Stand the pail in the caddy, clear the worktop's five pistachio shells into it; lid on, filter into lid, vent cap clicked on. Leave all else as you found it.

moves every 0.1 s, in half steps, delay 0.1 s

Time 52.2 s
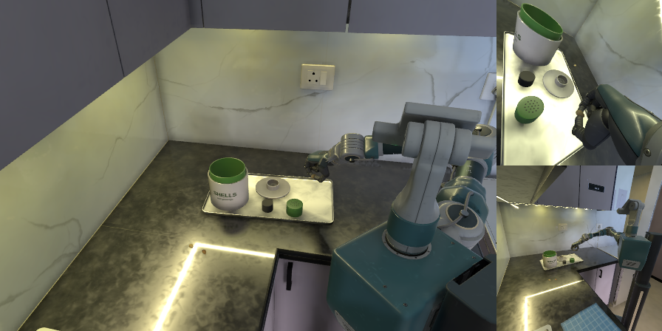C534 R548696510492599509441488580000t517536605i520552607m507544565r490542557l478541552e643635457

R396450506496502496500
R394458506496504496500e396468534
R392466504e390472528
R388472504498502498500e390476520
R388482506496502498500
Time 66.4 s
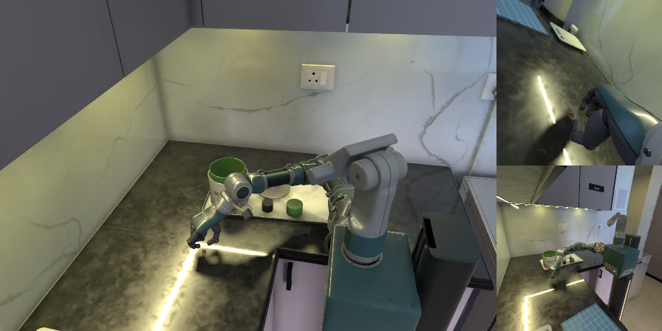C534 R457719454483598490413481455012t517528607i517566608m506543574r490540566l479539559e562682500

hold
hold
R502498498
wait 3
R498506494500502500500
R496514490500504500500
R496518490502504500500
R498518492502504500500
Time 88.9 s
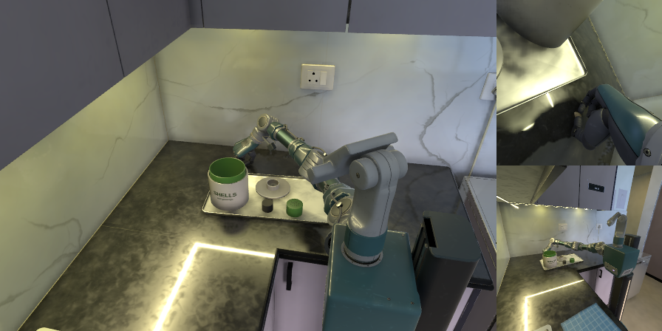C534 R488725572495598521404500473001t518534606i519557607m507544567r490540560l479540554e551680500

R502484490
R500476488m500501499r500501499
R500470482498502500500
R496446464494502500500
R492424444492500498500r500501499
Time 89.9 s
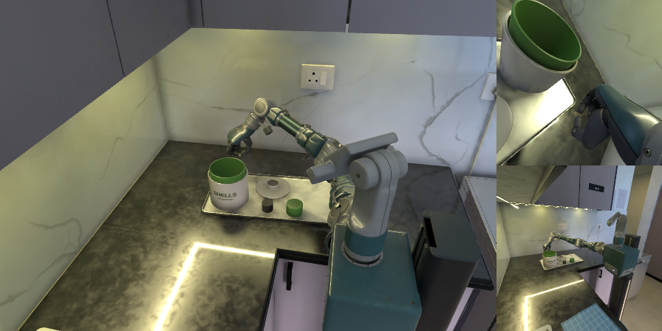C534 R484701556497599514403500475001t518534606i519557607m507545564r490542557l478541552e564671502

R484428412490502498500
R482444404490502498500
R482464398490502498500
R480494396490500498500
R480526402492500498500
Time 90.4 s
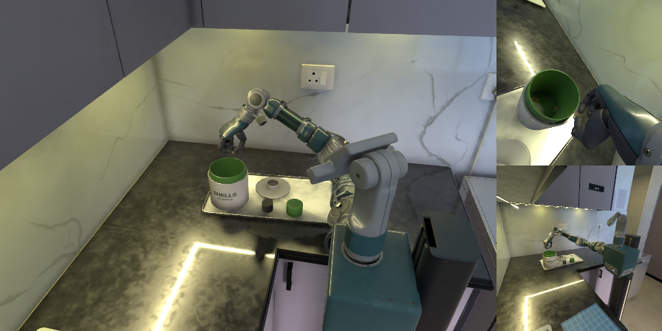C534 R479683530499600504403500477001t518534606i519557607m507545564r490542557l478541552e567668502

R486562426494500500500
R492586456
R498582480
R500562494t500503498i500497499
R500534498t500501500i500499500
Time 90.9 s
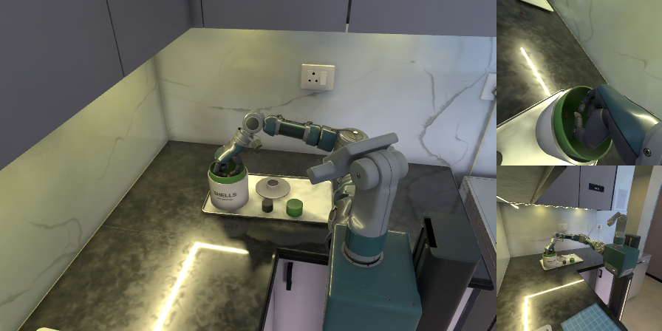C534 R476698514500600500403500477001t518534606i519557607m507545564r490542557l478541552e577660500

R502510500500500500500t500499500i500501500
Rt500498500i500502500
R502498498t500498500
Rt500499500i500503500m500499504r500500502l500499502
Rm500500506r500497504l501498503
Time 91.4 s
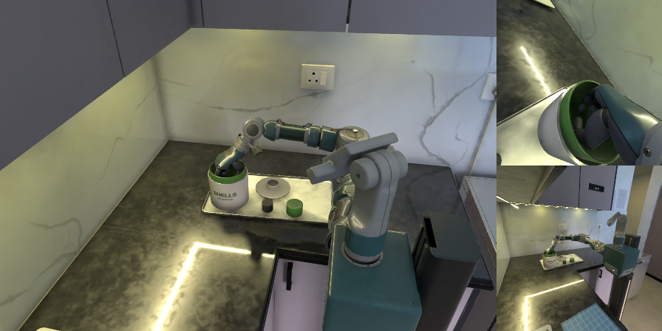C534 R476702514500600500403500477004t517533606i519558608m507545564r490542557l478541552e577659500

Rm499500506r500498506l500499505
Rm499500506
Rr500501503l500500503
Ri499500500m500499503r500500502
Rr500500502l500500502
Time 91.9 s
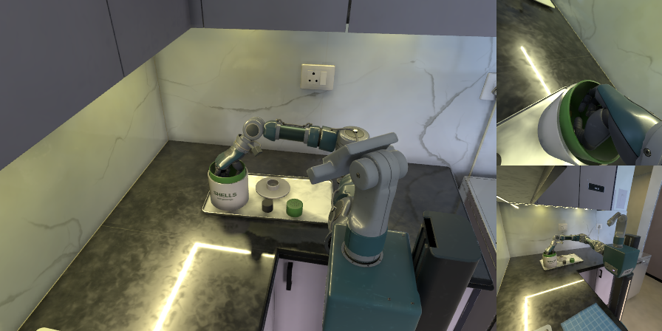C534 R476702514500600500403500477004t517533606i519561608m506544573r490540564l478539558e577659500

hold
R498498498
R498498500l501500500
Rr500500501
hold
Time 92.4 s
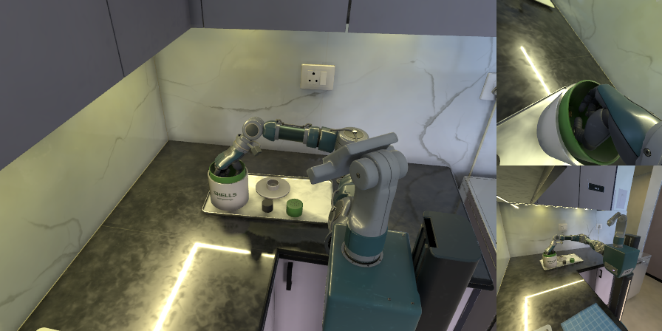C534 R475702515500600500403500477004t517533606i518561608m506543574r490540565l479539559e577659500

hold
R500472496
R500444496
R502418498
R502410498e468534508
R502418498e462530508
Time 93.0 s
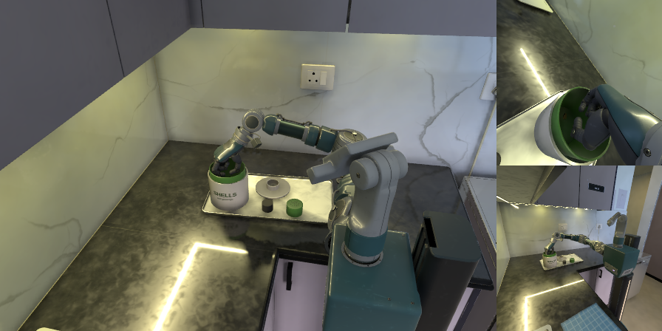C534 R475692514500600500403500477004t517533606i518561608m506543574r490540566l479539559e575662501

R502438496
R502464496
hold
hold
hold
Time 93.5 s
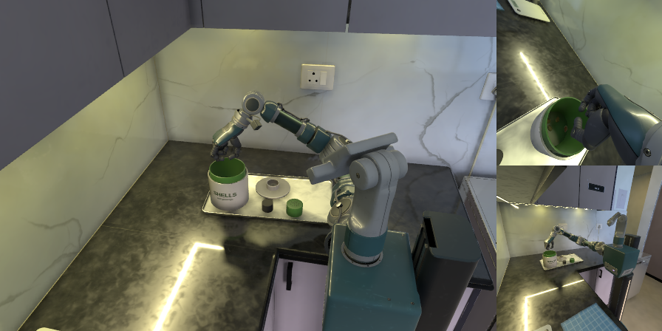C534 R475679514500600500403500477004t517533606i518561608m506543574r490540566l479539559e568667502

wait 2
Rt500497505i499505507m500500505
Rt500485514i498517515m499504521
Rt500471518i500532517m498525543
Rt500464512i505535509m499549545
Rt499471504i504525502m499557529
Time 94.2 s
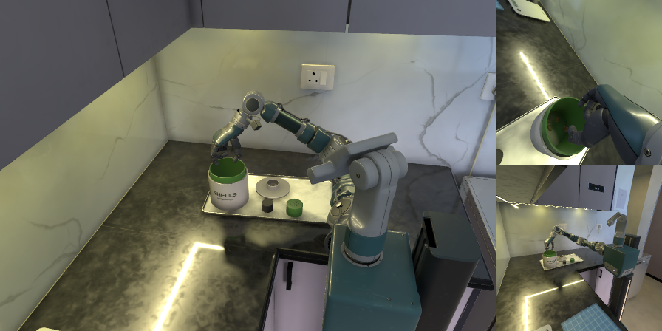C534 R475679514500600500403500477043t518512623i517586626m505554608r490540566l479539559e568667502

Rt498484499i506513499m502540509
Rt498492498i504506499m502520500
hold
hold
R500478498
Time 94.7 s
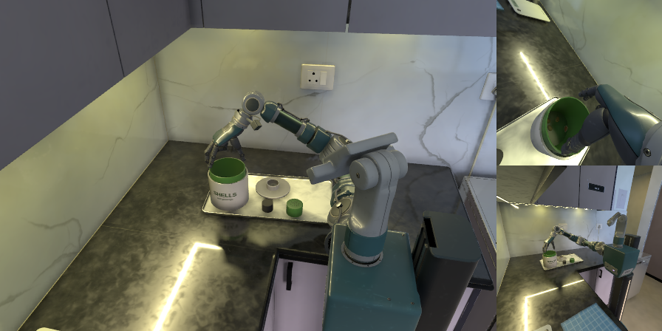C534 R475679514500600500403500477096t515488623i524606624m506606626r490540566l479539559e568667502

R502456498
R500450496
R502456496
R502472496
hold
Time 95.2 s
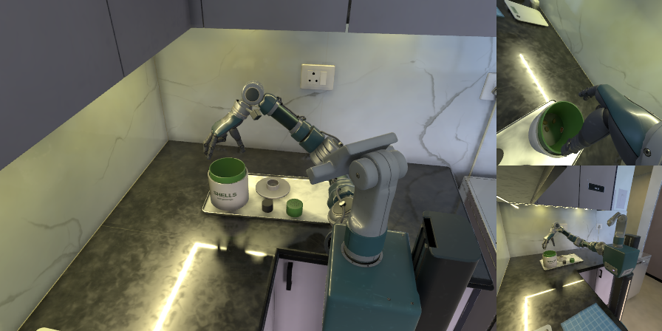C534 R475670514500600500403500477096t515487623i524606624m506606626r490540566l479539559e561669502

hold
hold
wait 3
B497503496
B488510483
B475520467
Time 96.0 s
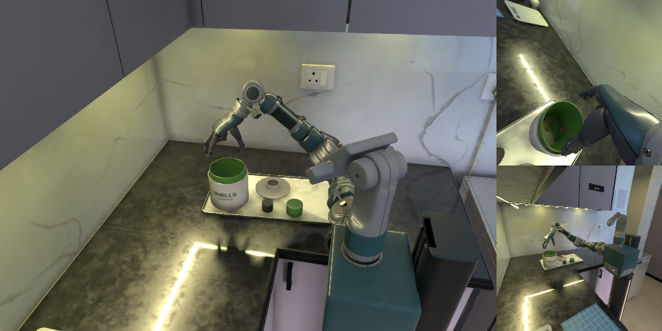C534 R476670515500600500403500477096t515487623i524606624m506606626r490540566l479539559e561669502

B464530452
R510492492 B458535444
B458536442
B463532448
B472525461
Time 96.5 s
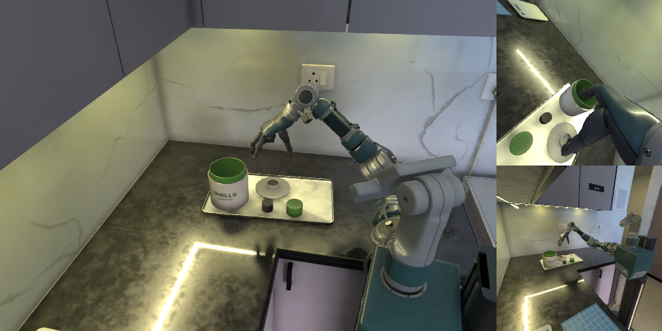C534 R519668506500600500400500495096t515487623i524606624m506606626r490540566l479539559e595669481

B484514478
hold
hold
hold
hold
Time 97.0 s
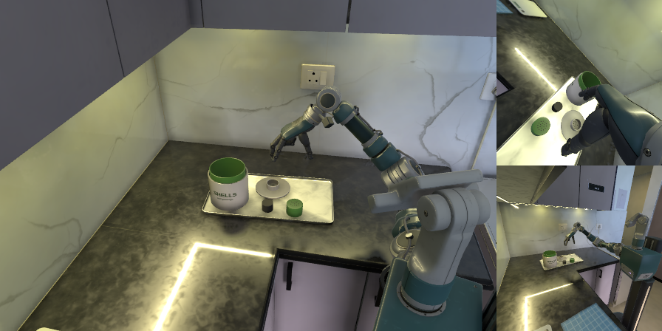C534 R529670503500600500400500501096t515487623i524606624m506606626r490540566l479539559e609669470

hold
hold
hold
hold
hold
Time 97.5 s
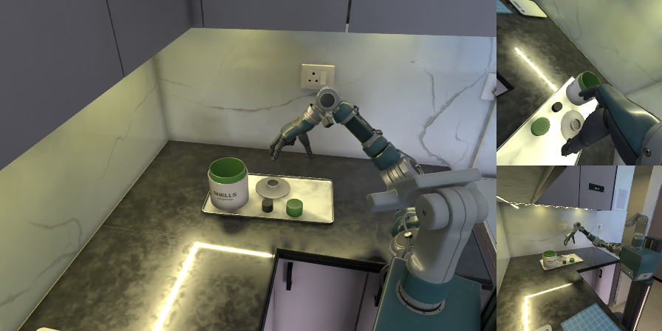C534 R530669503500600500400500501096t515487623i524606624m506606626r490540566l479539559e609669470

hold
hold
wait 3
R492518514t500511501i500492501m500494499
R482542532500498500500t500516501i500486501m500489499
R472568548500496500500t500516501i500486501m500488500
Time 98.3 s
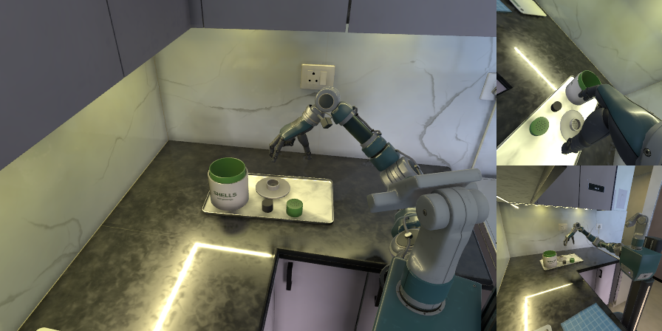C534 R529672505500600500400500501094t515493624i524601625m506603625r490540566l479539559e608669470

R468582556500494500500t500507500i500488500m500487500
R468588558502494500500t500506500i500495500m500489500
R468590556502494500500i500496500m500495500
R470590554502496500500i500499500
R470586552502496500500t500507500i500496500m500498500r500500498l500500499
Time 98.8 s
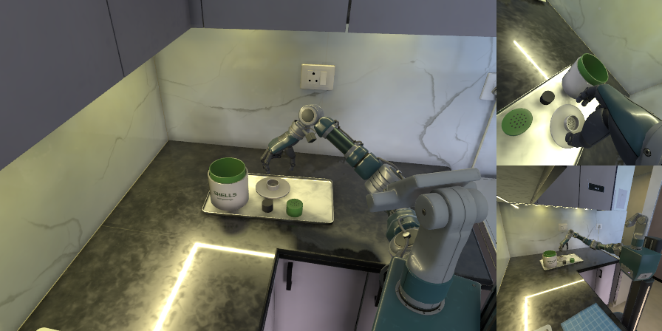C534 R520694520500600500400500496065t515507624i524587626m506587625r490540566l479539559e598676471

R478574538t500501500i500499500m500498500r499500500l500500501
R486558522502498500500
R496530508r500500501l500500501
R500508500
Rt500499500
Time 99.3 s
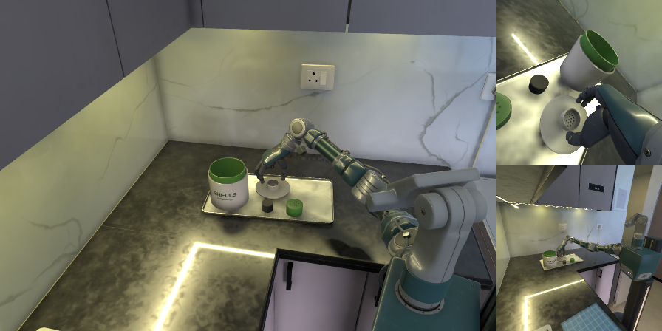C534 R516709528500600500400500494062t515509624i524585626m506586625r490540566l479539560e589681471

hold
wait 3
R502510496
R502524496
R502528498
R500522498
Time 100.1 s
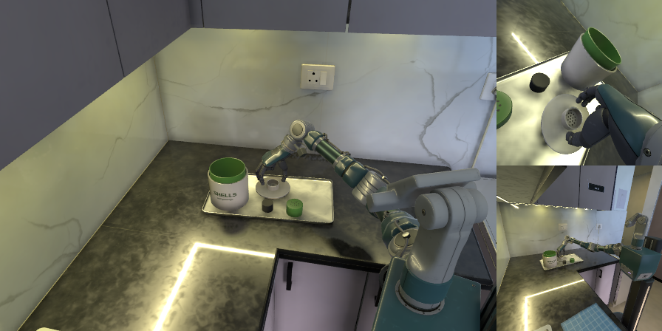C534 R516712528500600500400500494062t515508624i524585626m506586625r490540566l479539560e590682471

R500512496
hold
hold
Rt500504500i500498500m500497500
Rt500509500i500492500m500492500
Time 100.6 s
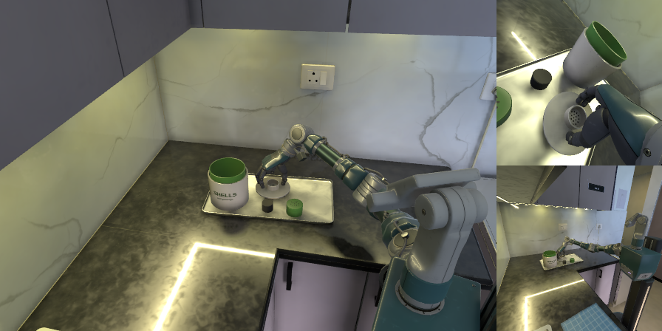C534 R516715528500600500400500494062t515508624i524585626m506586625r490540566l479539560e590684470

Rt500513500i500488500m500488500
Rt500506500i500492500m500492500
Rt500505500i499499500m500499500r500500499l500500499
Rt500512498i499497499m500497498r500500497l500500497
Rt501520496i499493499m500493498l501500497
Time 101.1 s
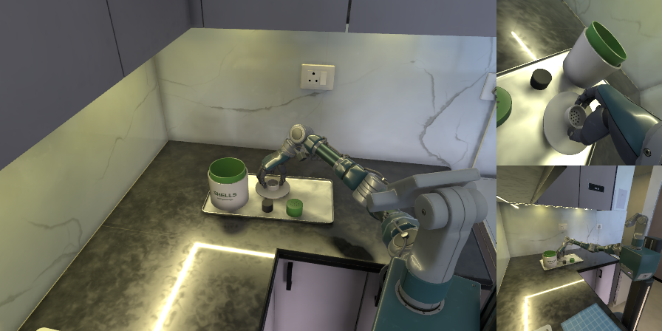C534 R516715528500600500400500494045t515517624i524576626m506576625r490540566l479539560e590684470

Ri499491498m500491497r500500497
Rt502520496i499488498m500488497r500500497l501501497
Rr500500497
Rr500500497l500500498
Rr500500497l500500498
hold
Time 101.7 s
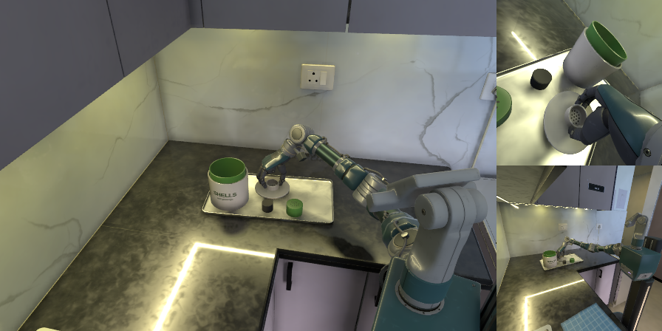C534 R516715528500600500400500494042t515519624i524576625m506576625r490540561l479540555e590684470

R500494496
R498470496r500501498l500501498
R492440494500502502500
R484412490500506502500
R476396488500512500500t501521495m500490498r499501499l500501499
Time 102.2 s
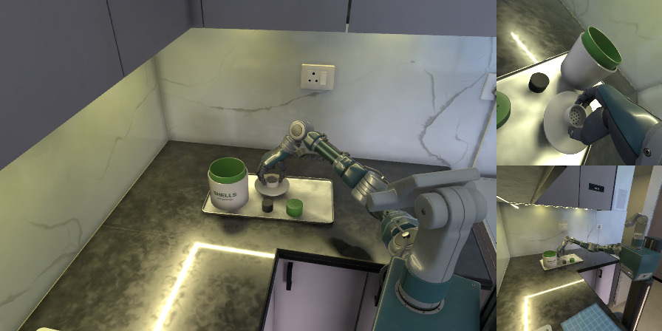C534 R515710528500600500400500495042t515519624i524576625m506576625r491540557l479541552e589682471

R470388486500516500500e464454508
R464388486500518500500e458448506
R462392484500520500500r500502499
R454400482500520500500
R432434476500520500500
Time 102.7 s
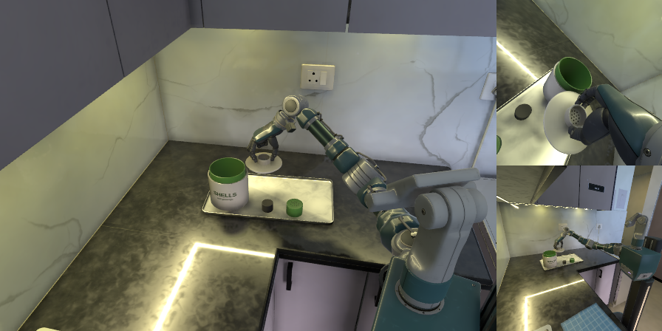C534 R507682525500600500400500509042t515519624i524576625m506576625r490542556l478542551e580671472

R410474470500520500500
R398506466500518500500
R402518468500516500500
R420518472502510502500
R440512478502506502500
